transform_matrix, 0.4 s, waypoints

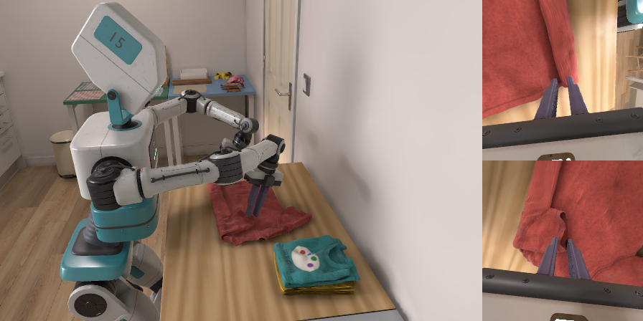R 461 1 43, -31 -11 -94, 89 32 -33, 20. L 373 277 41, -46 1 -89, -89 1 46, 20. Base. Camera 290 -1136 795, 11 90 -43, 99 -13 -2
right matrix: -0.337 0.889 -0.309 0.461 0.941 0.317 -0.113 0.001 -0.003 -0.329 -0.944 0.043; gripper: 0.020
left matrix: -0.008 -0.886 -0.464 0.373 -1.000 0.006 0.005 0.277 -0.002 0.464 -0.886 0.041; gripper: 0.020
base: 0.000 0.000 0.000

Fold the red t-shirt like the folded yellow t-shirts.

right matrix: -0.269 0.963 0.003 0.521 0.963 0.269 0.000 0.008 -0.001 0.003 -1.000 0.040
left matrix: -0.004 -0.965 -0.262 0.419 -1.000 0.003 0.003 0.278 -0.002 0.262 -0.965 0.042
base: 0.000 0.000 0.002
